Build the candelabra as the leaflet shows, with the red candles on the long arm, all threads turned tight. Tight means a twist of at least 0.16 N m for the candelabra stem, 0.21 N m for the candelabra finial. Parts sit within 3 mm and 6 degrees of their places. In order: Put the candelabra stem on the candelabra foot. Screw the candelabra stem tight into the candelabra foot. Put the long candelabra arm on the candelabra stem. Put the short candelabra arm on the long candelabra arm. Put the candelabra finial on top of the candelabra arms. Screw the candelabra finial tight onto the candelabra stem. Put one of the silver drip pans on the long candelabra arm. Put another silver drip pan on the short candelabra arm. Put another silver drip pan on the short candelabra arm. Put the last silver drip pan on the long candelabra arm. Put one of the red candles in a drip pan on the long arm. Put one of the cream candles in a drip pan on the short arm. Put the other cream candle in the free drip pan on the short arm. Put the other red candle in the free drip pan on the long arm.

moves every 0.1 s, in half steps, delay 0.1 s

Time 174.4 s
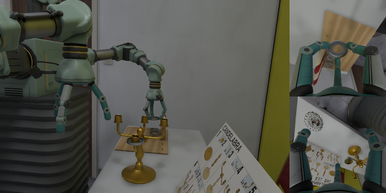C510 R457540383500600500511500599142t500418647i571541647m429541647e413499331 L516571519501600494424497435052t500534646i530483646m470482646e475490576

L505434376488500499500
L507436376488500499500
L507436374488500499500
L507436374488500497500e530474415
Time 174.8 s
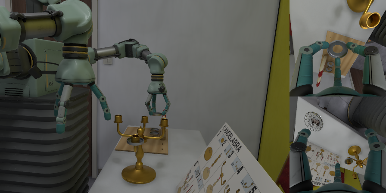C510 R457540383500600500511500599142t500418647i571541647m429541647e413499331 L518561498502599488424494435052t500534646i530483646m470482646e481486564

L505438374486500497500e526476415
L505438374486500497500
L505438376486500499500
L505438376486500499500
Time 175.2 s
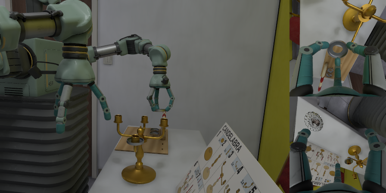C510 R457540383500600500511500599142t500418647i571541647m429541647e413498331 L519551477503598481424490436052t500534646i530483646m470482646e485481550

L507438378488500497500
L505444386488500497500
L504454398490500496500
L503488420490500498500
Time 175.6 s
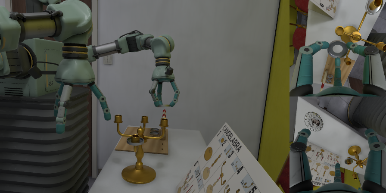C510 R457540383500600500511500599142t500418647i571541647m429541647e413498331 L520543459505597476424488437052t500534646i530483646m470482646e486479539

L502522442m509507497
L501544468
L499546486
L498532498
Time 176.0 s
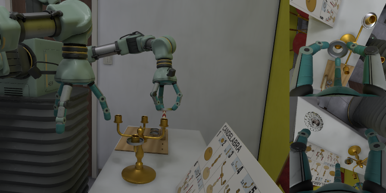C510 R457540383500600500511500599142t500418647i571541647m429541647e413498331 L521547449505596472424486437052t500534646i530483646m470483646e488483529

L496518502
L496506504498500498500
L498502504
hold
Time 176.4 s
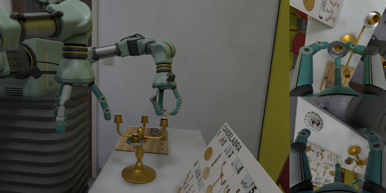C510 R457540383500600500511500599142t500418647i571541647m429541647e413498331 L521550449505596472424486437052t500534646i529483646m470483646e489485529

L498500502
hold
hold
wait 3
L496498504
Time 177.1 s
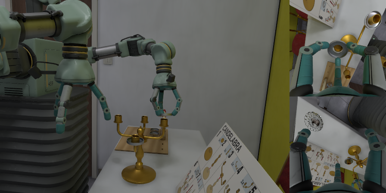C510 R457540383500600500511500599142t500418647i571541647m429541647e413498331 L521550449505596472424486437052t500534646i529483646m470483646e489485530

Li490507497m510506497
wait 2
L496500504
L494504506
L494506506
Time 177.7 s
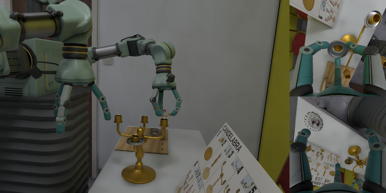C510 R457540383500600500511500599142t500418647i571541647m429541647e413498331 L521550449505596472423486437052t500534646i530484646m470483646e489485530

L496506504
L498504502
L498506500
L498504498504500500500
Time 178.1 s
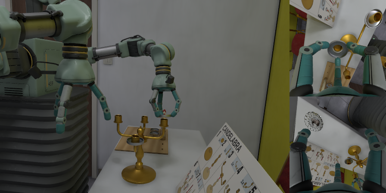C510 R457540383500600500511500599142t500418647i571541647m429541647e413498331 L520552449505596472423486437052t500534646i530484646m470483646e489486531

L498504496508500502500
L498502494514500501500
L498504494520500503500
L498506494526500505500
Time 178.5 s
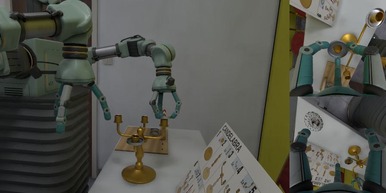C510 R457540383500600500511500599142t500418647i571541647m429541647e413498331 L521553449504597476424488436052t500534646i530484646m470483646e489485525

L498508496530500505500
L500512496530500505500
L500514498526500503500
L498516500520500503500
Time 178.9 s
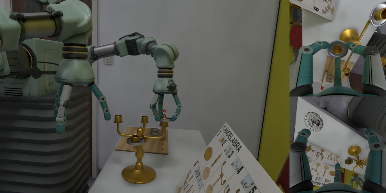C510 R457540383500600500511500599142t500418647i571541647m429541647e413498331 L521555448501600492424496435052t500534646i530484646m470483646e487484513

L498514502514500501500
L498512502
L496510502
hold
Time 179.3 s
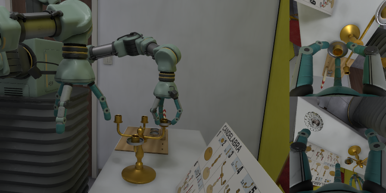C510 R457540383500600500511500599142t500418647i571541647m429541647e413498331 L521558448500600500424500435052t500534646i530484646m470483646e487484509

hold
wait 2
L498496502t500495499i494504499m505504499
Lt500499500i499500500m501500500
L498494502t500501500i501499500m499499500
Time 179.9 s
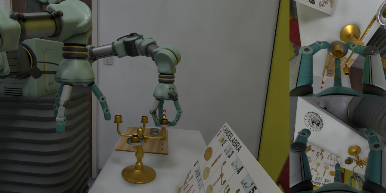C510 R457540383500600500511500599142t500418647i571541647m429541647e413498331 L521559448500600501424501435053t500534646i530483647m470483646e487485509

L498490502t500503500i502499500m498499500
L498468502t500504500i503499500m497499500
L498446504500498500500t500506500i506497500m495497500
L497428514500490500500t500505500
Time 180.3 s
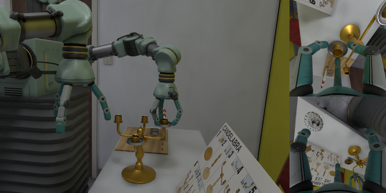C510 R457540383500600500511500599142t500418647i571541647m429541647e413498331 L521556448500600501424501435059t500538646i533482647m467481646e486483508

L495426528500480500500i504497500
L496444544500468500500t500502500m498499500
L498468554500460500500
L498492558500454500500
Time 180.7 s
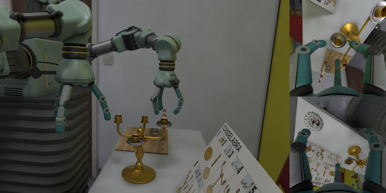C510 R457540383500600500511500599142t500418647i571541647m429541647e413498331 L521546452500600501432501427069t500542646i537479647m464479646e485476514

L499502560500452500500
L497510560500450500500
L497512560500450500500
L497512560500450500500
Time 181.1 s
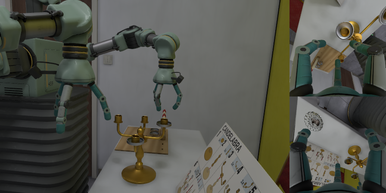C510 R457540383500600500511500599142t500418647i571541647m429541647e413498331 L521546461500600501454501411069t500543646i537479647m463479646e486476523

L497512562500452500500
L499512562500452500500
L499512562500452500500
L499512560500452500500
